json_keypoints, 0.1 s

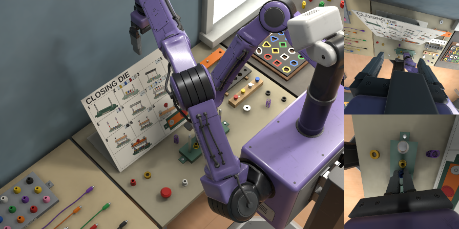R 399 6 34, -5 17 -98, 97 26 0, 14. L 569 60 437, 0 0 -100, 0 -100 0, 94. Base. Camera -234 704 1496, 43 -39 -81, -69 -72 -2
{"right": {"points": [405.1, -14.1, 152.2, 383.1, 1.9, 34.1, 415.8, 10.6, 34.1]}, "left": {"points": [568.5, 60.0, 556.7, 568.5, 3.1, 436.6, 568.5, 117.1, 436.7]}, "base": [0.0, 0.0, 0.000]}

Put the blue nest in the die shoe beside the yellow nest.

{"right": {"points": [405.4, -13.9, 151.1, 377.9, 0.5, 33.1, 421.3, 12.0, 32.9]}, "left": {"points": [568.8, 59.9, 556.5, 568.8, 3.0, 436.5, 568.8, 117.0, 436.5]}, "base": [-0.1, 0.0, 0.000]}
